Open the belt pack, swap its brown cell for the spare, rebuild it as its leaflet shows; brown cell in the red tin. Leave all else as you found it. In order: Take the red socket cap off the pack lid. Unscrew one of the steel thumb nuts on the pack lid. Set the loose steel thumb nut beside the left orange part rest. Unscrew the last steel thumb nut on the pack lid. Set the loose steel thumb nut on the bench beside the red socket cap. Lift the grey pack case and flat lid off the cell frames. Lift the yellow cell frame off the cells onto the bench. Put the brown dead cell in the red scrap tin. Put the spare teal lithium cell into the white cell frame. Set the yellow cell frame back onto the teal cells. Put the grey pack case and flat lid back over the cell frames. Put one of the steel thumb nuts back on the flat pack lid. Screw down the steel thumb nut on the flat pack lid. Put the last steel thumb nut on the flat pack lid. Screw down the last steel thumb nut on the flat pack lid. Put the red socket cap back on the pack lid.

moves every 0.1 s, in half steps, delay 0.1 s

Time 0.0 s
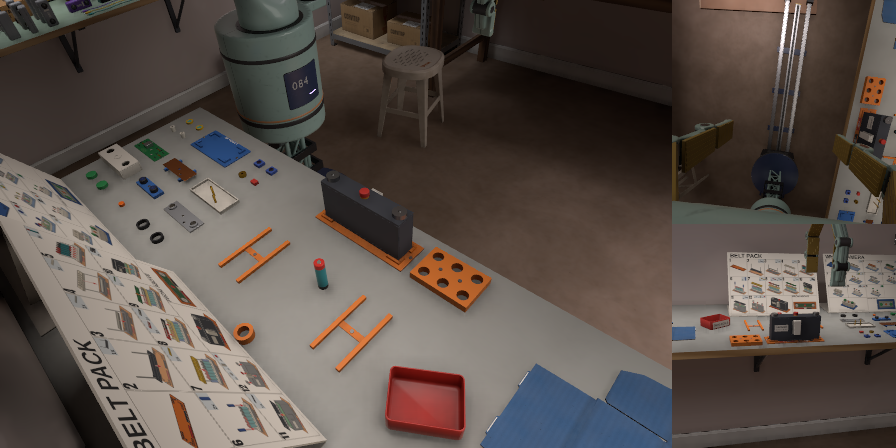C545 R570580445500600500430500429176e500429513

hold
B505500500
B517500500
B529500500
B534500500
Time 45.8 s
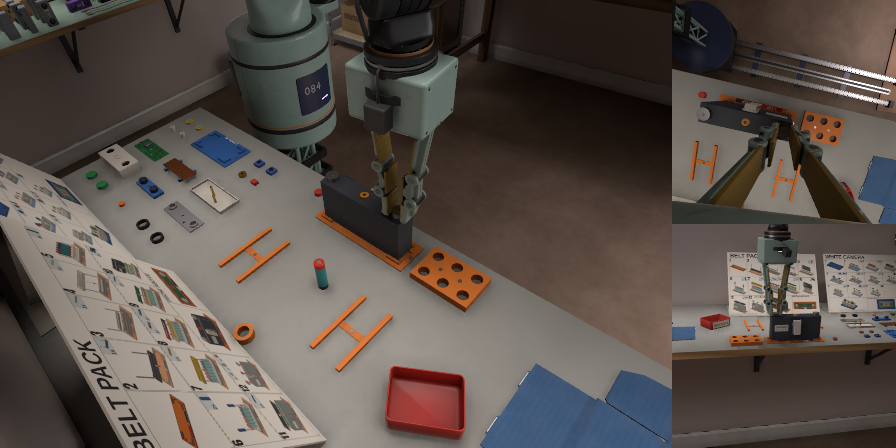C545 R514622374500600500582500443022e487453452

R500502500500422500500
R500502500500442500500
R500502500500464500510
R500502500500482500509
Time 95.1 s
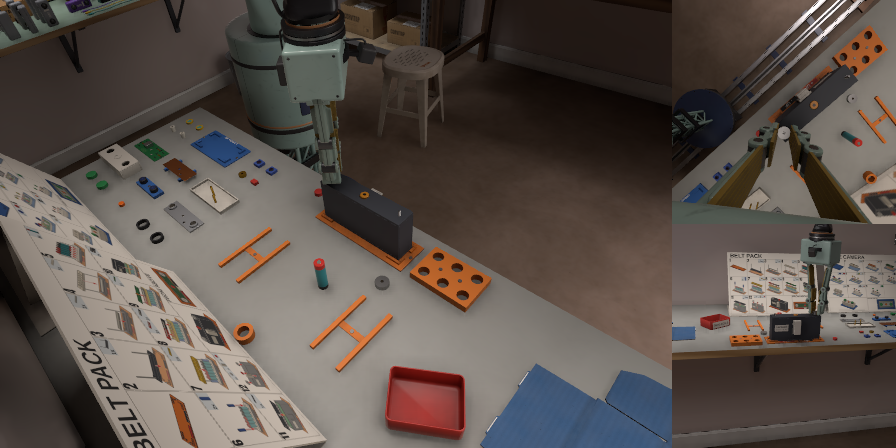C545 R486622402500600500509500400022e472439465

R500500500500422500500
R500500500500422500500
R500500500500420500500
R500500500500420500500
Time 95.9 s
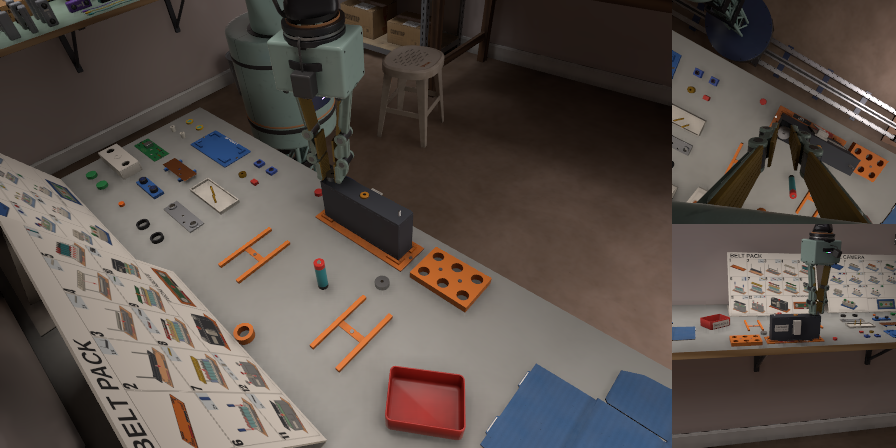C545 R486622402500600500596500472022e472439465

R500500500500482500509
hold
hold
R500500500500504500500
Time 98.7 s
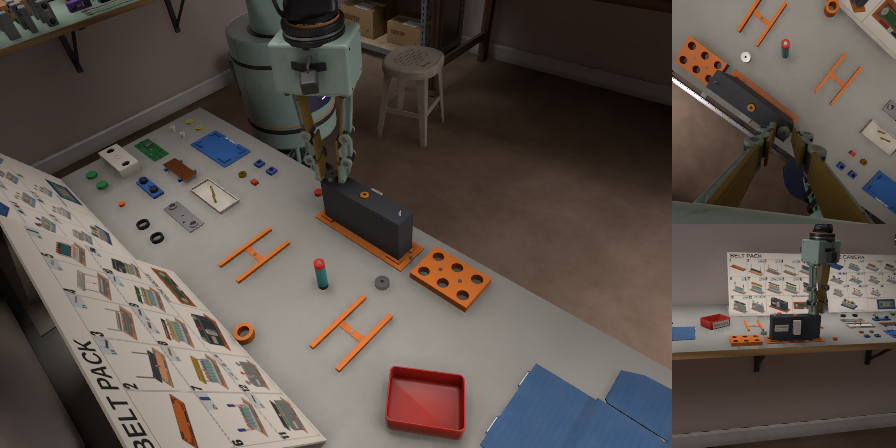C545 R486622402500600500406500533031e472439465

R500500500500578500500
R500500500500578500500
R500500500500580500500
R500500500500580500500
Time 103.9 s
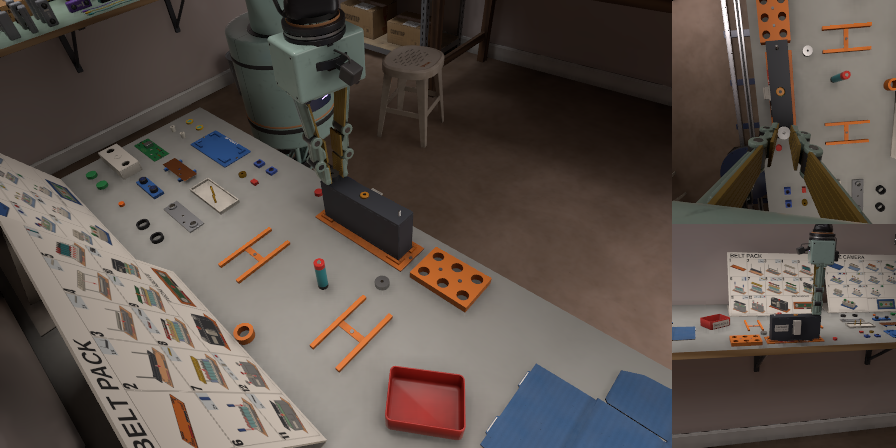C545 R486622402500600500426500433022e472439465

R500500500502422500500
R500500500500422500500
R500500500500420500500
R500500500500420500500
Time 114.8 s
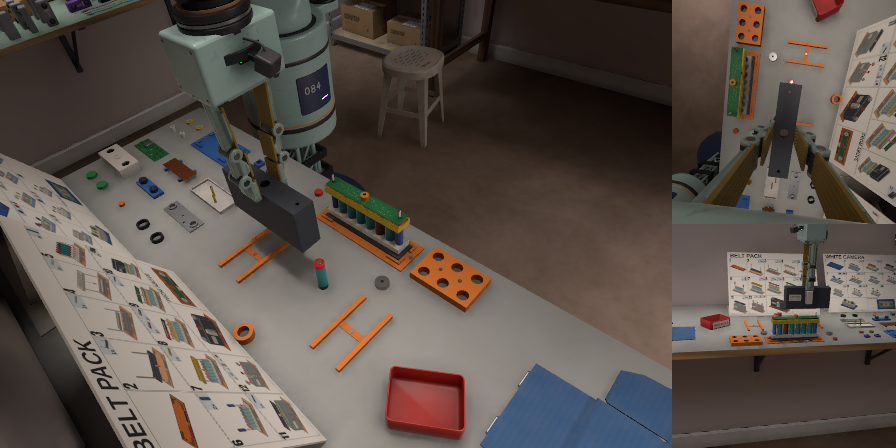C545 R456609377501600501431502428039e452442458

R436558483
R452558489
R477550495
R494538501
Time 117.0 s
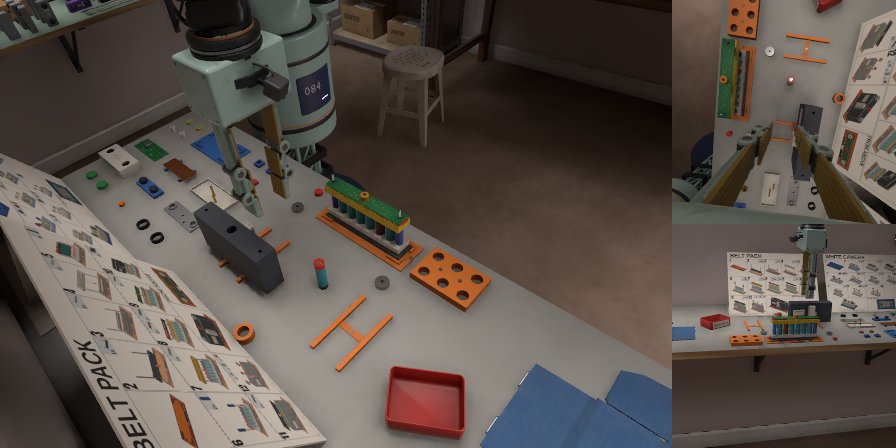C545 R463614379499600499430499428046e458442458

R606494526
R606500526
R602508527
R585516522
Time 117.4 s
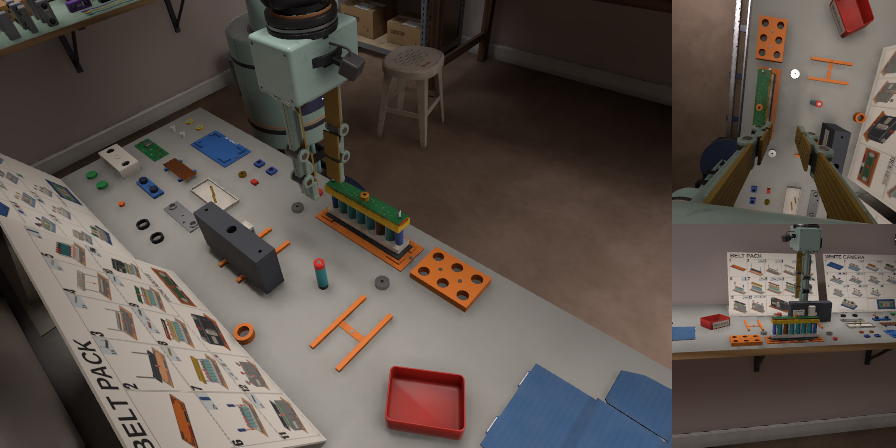C545 R489613385498600499430498428046e474441463

R562522515
R533520508
R508514503
R498508500
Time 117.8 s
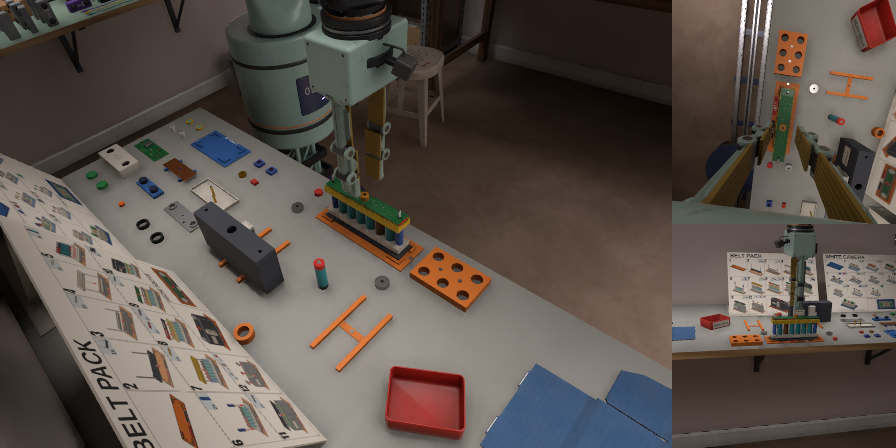C545 R501617388499600500430499428046e480443462

hold
hold
hold
hold
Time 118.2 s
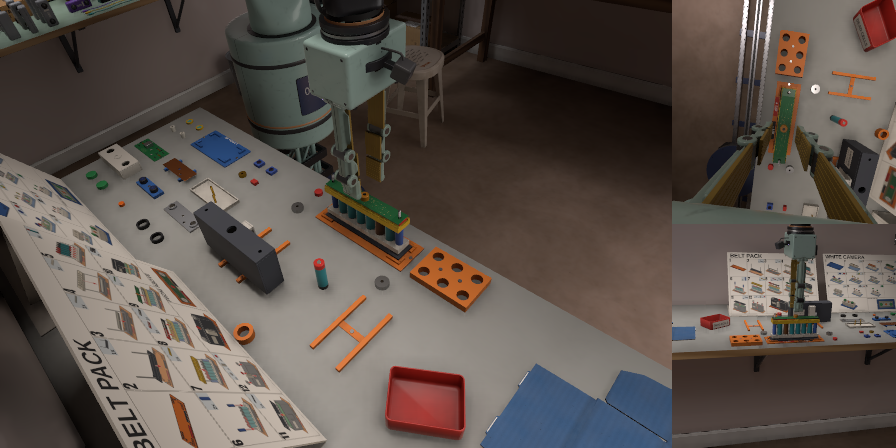C545 R500617388500600500430500428046e479443461

hold
hold
R500524502
R500548502
R500558500
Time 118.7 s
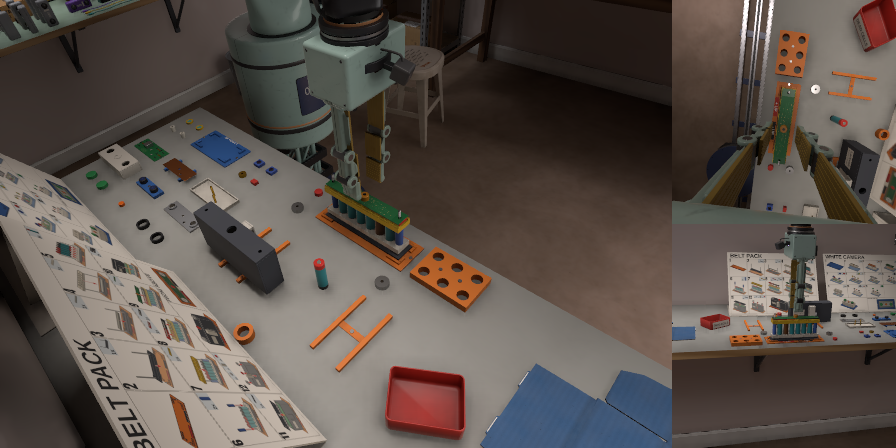C545 R500621388500600500430500428046e480445458

R500546500
R500526500
R500508500
hold
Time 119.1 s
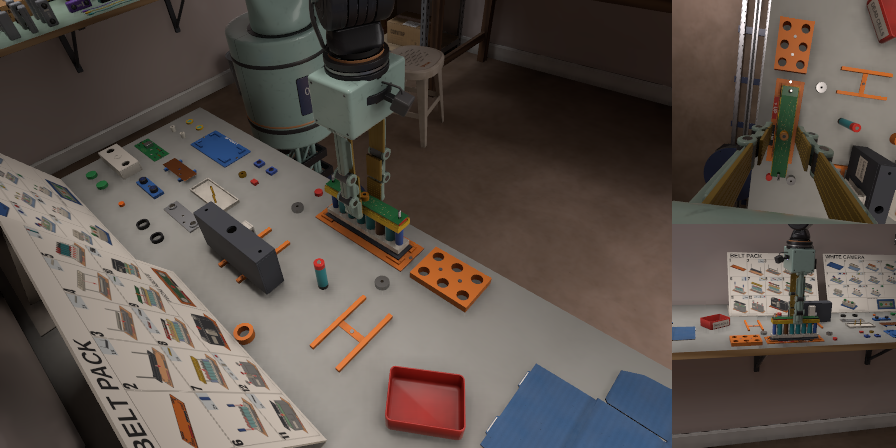C545 R501630388500600500430500428046e481449454

R500500500500500500480
hold
hold
hold
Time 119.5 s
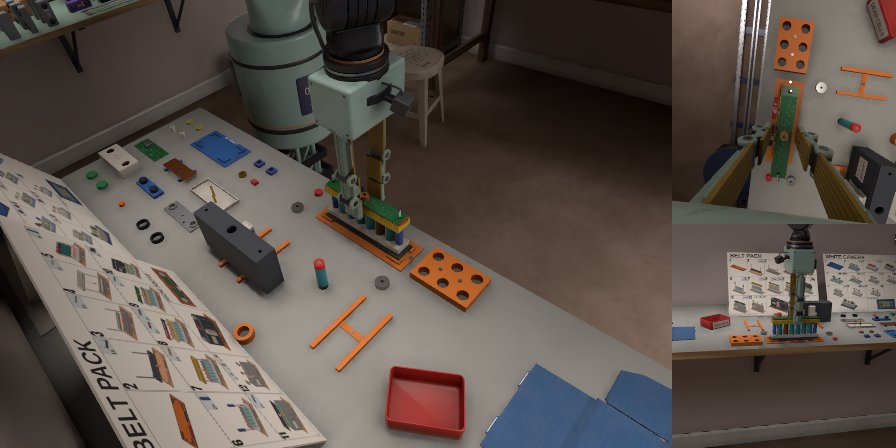C545 R501629388500600500430500428035e481449454

hold
hold
R500500500500500500493
R500500500500500500504
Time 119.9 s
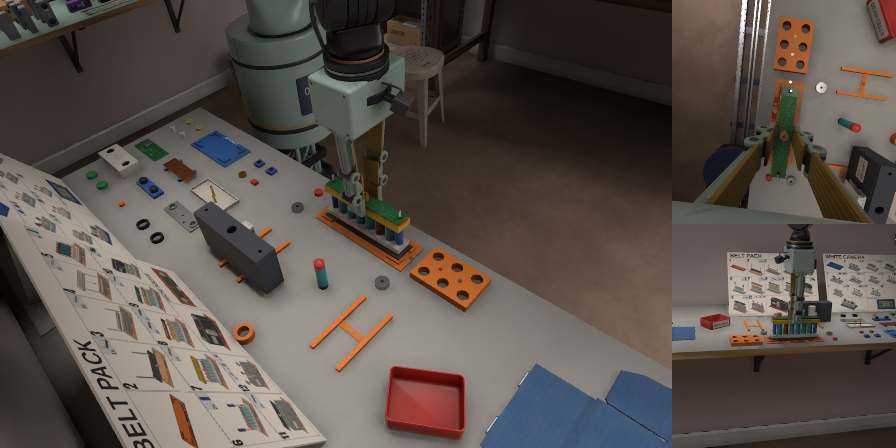C545 R500629388500600500430500428031e481449454

hold
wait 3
R500474500
R500450500
R500438502
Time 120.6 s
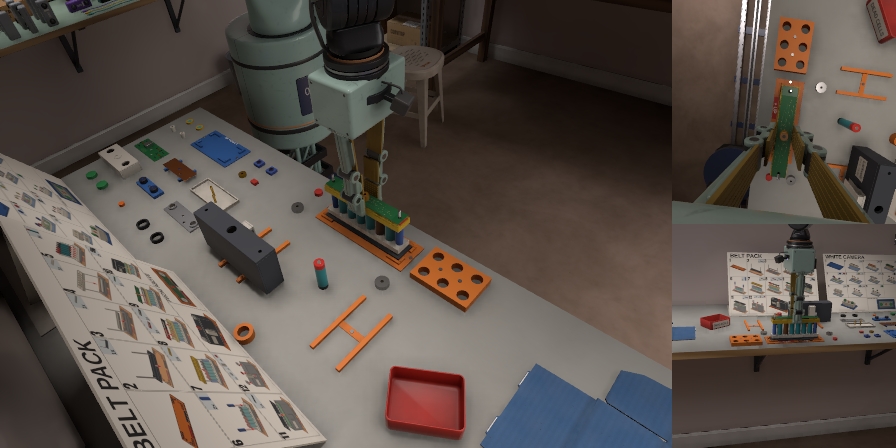C545 R501628388500600500430500428031e481448456

R498446498
R481454492
R460468484
R431494474
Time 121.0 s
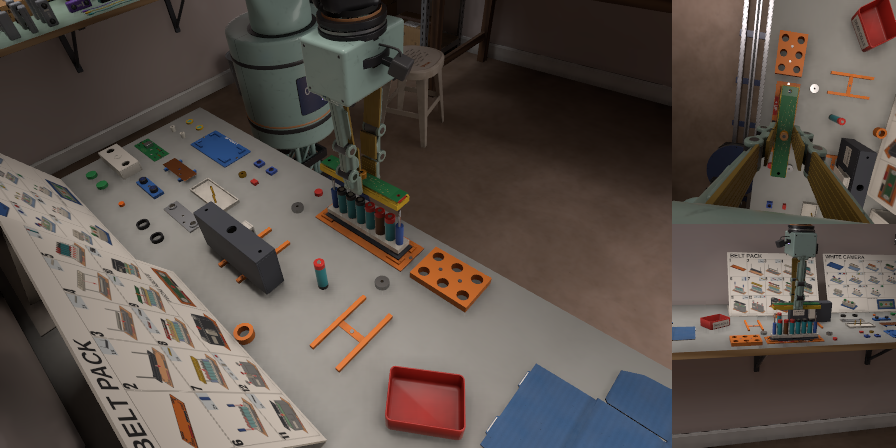C545 R499615388500600500430500428031e478442463

R412518470
R420546473
R448562482
R477572491
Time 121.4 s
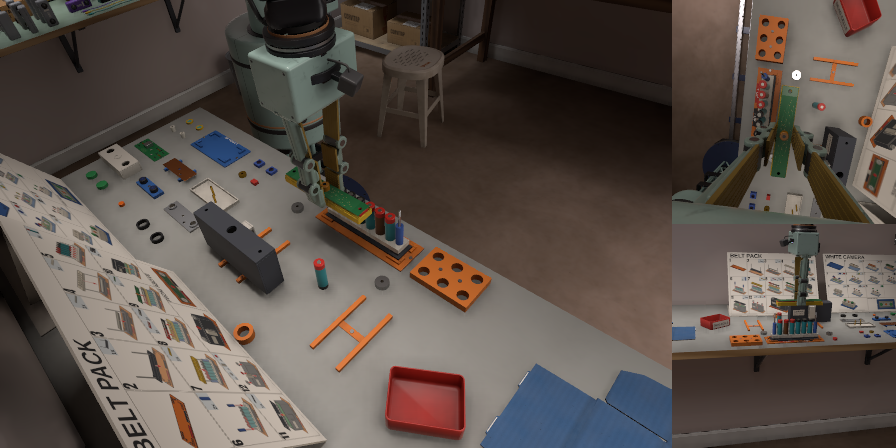C545 R481620382502600501430502428031e467447454

R494572497
R502574500
R502572502
R502562502
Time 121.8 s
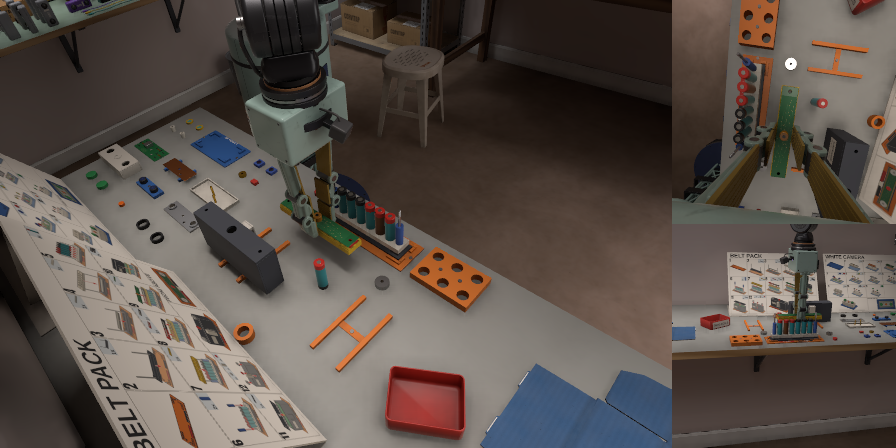C545 R479635381500600501430501428031e469453447

R500550502
R500532500
R500516500498500500515
hold
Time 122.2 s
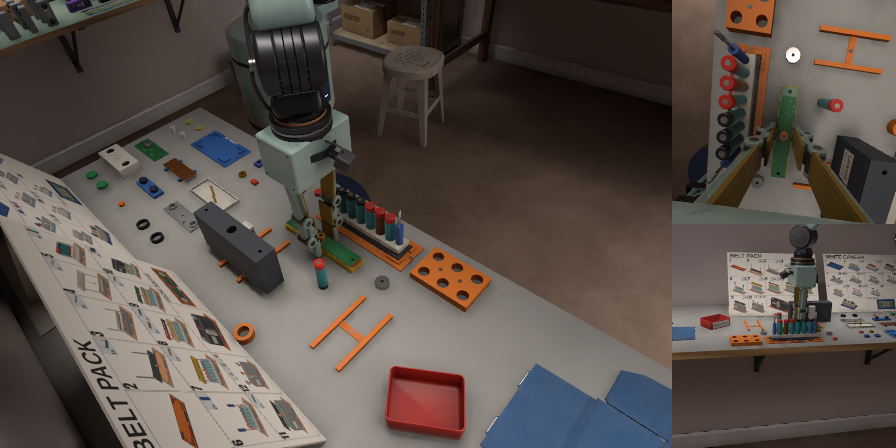C545 R479646381500600500430500428031e470460440

hold
hold
hold
hold
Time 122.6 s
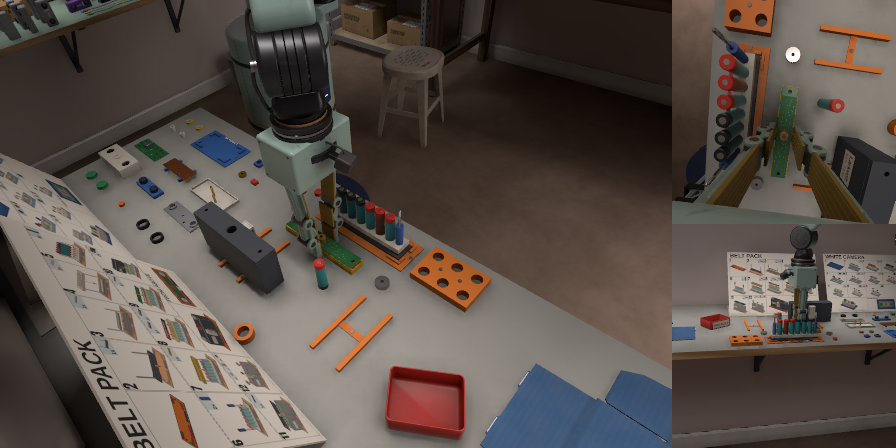C545 R479647381500600500430500428031e470460440

hold
hold
hold
hold
R500476500
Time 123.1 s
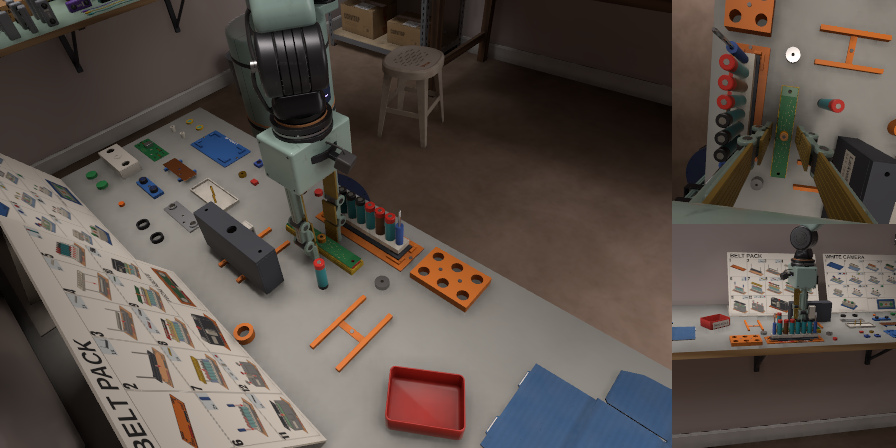C545 R479647381500600500430500428046e470460440

R500450500
R500432500
R500430500
R500426500
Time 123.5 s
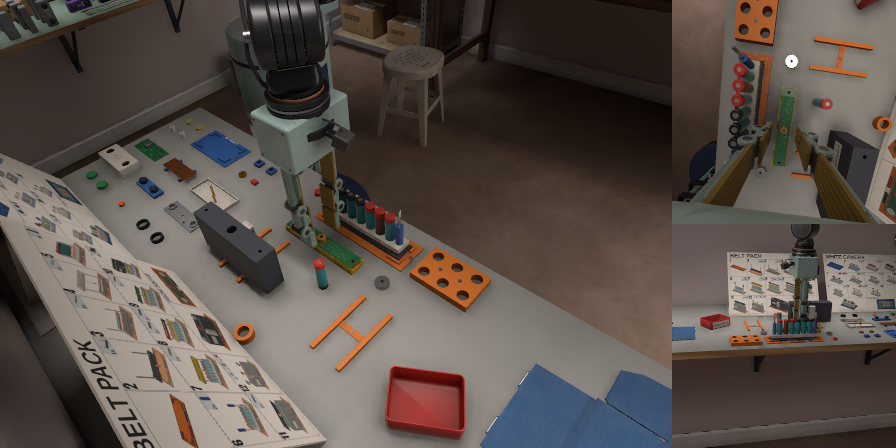C545 R479633381500600499430499428046e469452448

R502424500502500500485
R512426501
R526430501
R551444502
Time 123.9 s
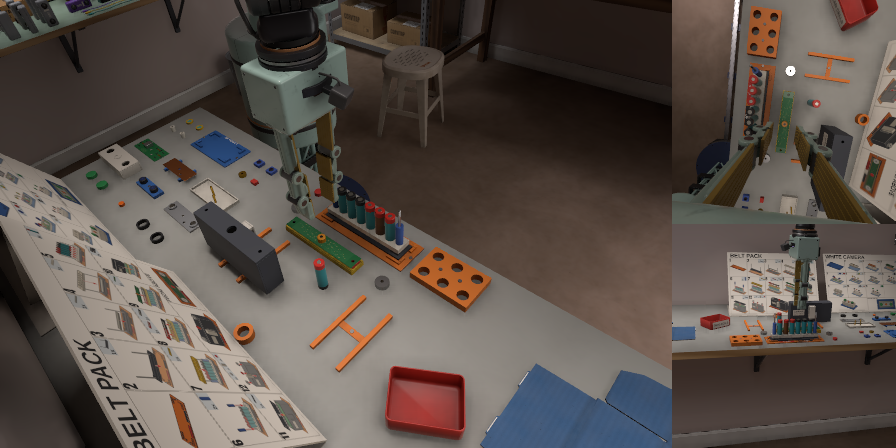C545 R481619381500600499430500428037e468445456

R573462502
R589488504
R589506506
R573524502
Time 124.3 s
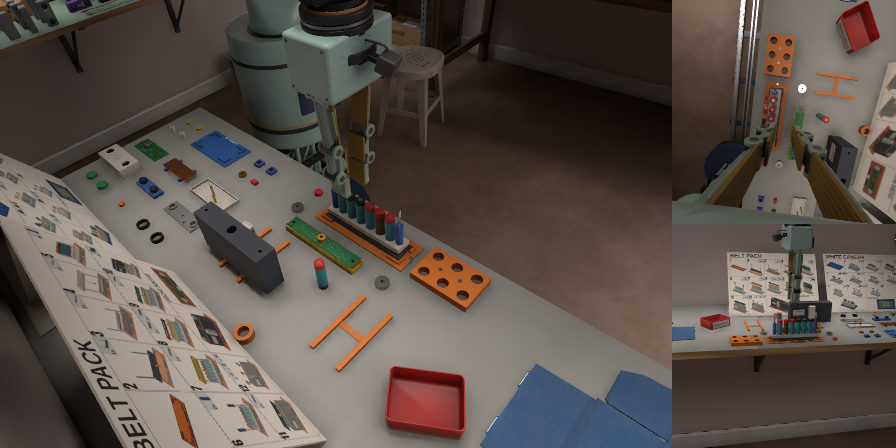C545 R498612382499600500430499428031e475442461

R551534502
R524534501
R506524499
R498512500
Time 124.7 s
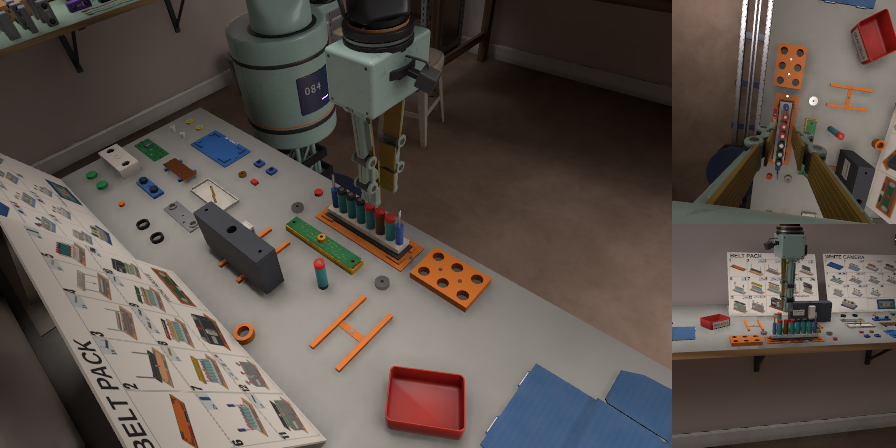C545 R507618382499600500430499428031e483446458

hold
hold
hold
R500502500
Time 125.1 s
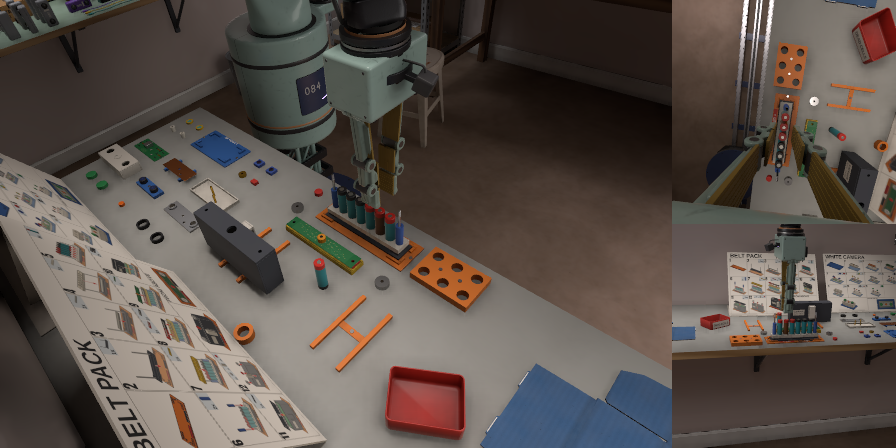C545 R507619382500600500430500428031e483447457

hold
hold
hold
R500528500
R500554500
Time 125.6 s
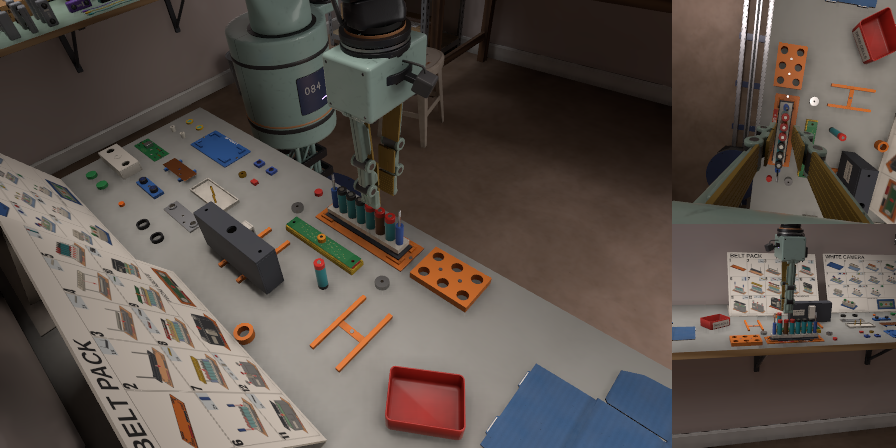C545 R507620382500600500430500428031e483447457

R500566500
R500554502
R500532500
hold
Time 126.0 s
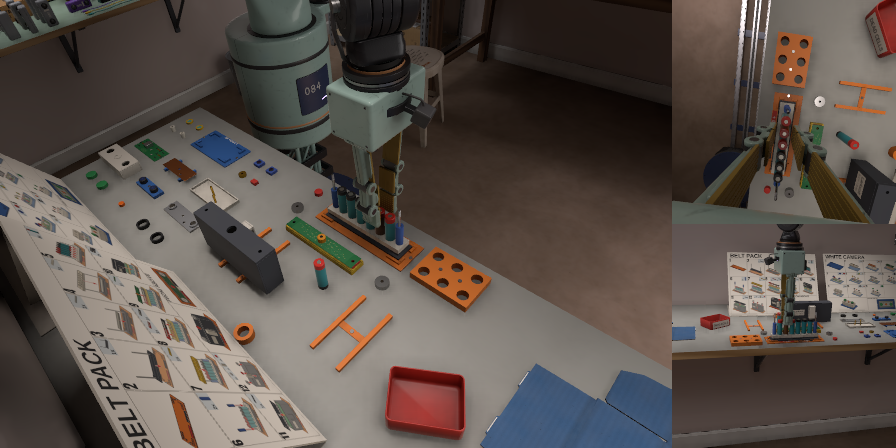C545 R507633382500600501430500428031e485454450

hold
R500498500500500500481
hold
hold
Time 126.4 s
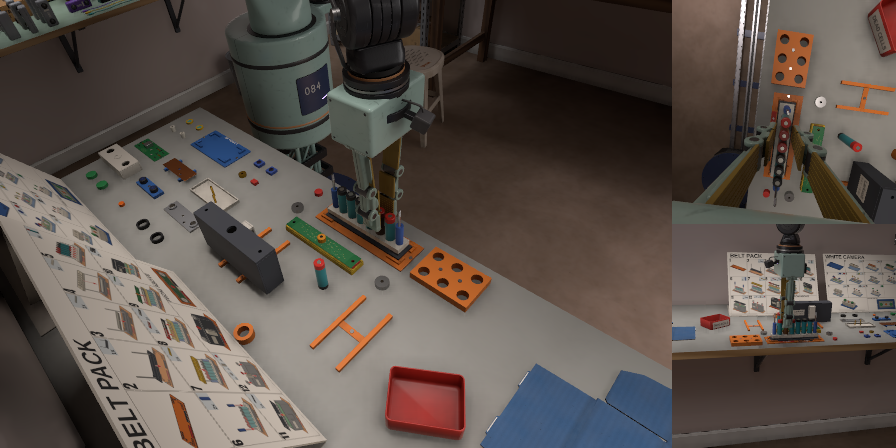C545 R507633382500600500430500428031e485454450

hold
hold
hold
hold
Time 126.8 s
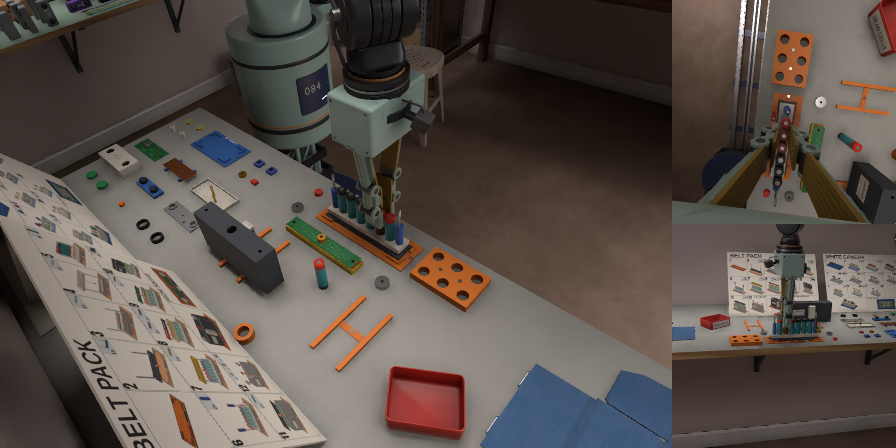C545 R507633382500600500430500428017e485454450

R500500500500500500494
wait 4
R500470500
R500438500
R500416502
R500416500500500500500
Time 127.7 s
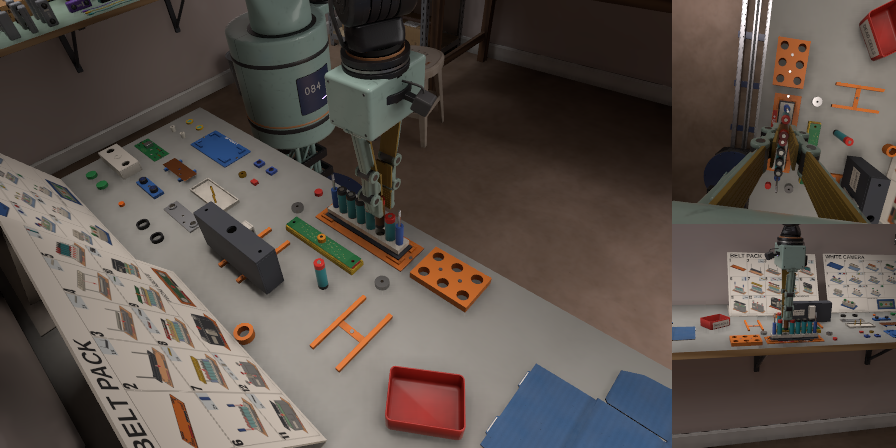C545 R507622382500600500430500428017e483448456

R500418498
R500428496
R502454480
R505478457
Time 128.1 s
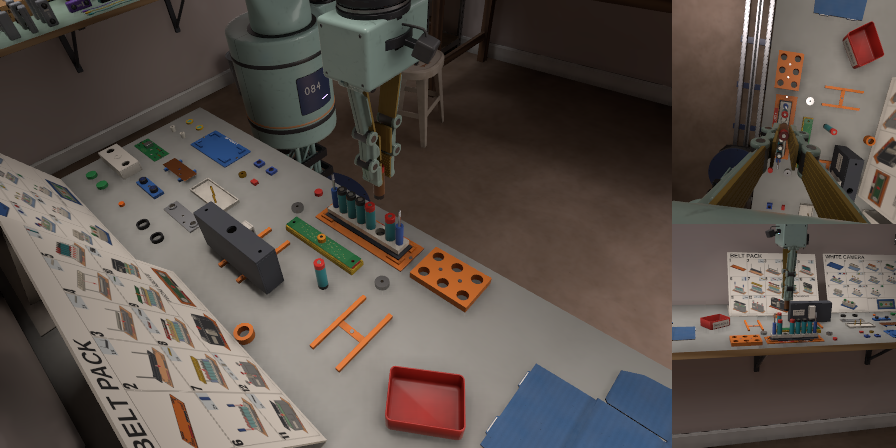C545 R507606381500600499430500428017e481442464

R508498429
R512506408
R512512398
R512516398
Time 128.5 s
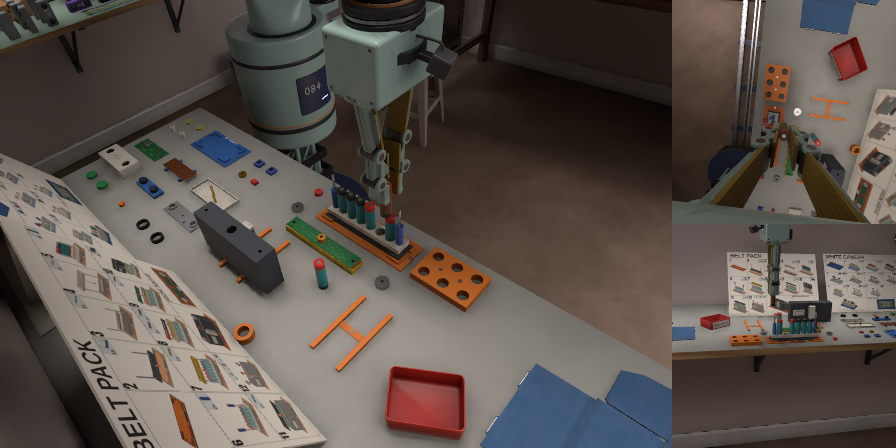C545 R509606362499600502430501428017e482452452

R512518398
R514520398
R512522398
R512524398
